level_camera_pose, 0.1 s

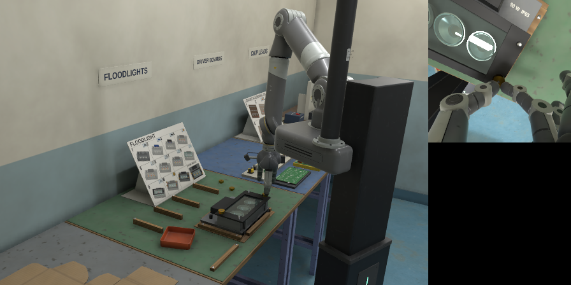R 250 719 1629, 1 100 0, 10 0 100, 1, tips 0 -13 176, 30 106 170, 0 12 178, -30 108 170. Base. Camera 830, 1 31 95, 100 -4 0
R562680657501600500510500600001t500500500i500500500m500500500r500500500 B500500500

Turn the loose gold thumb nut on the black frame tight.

R561680658500600500530500595000t500534479i500493504m500451464r500498501
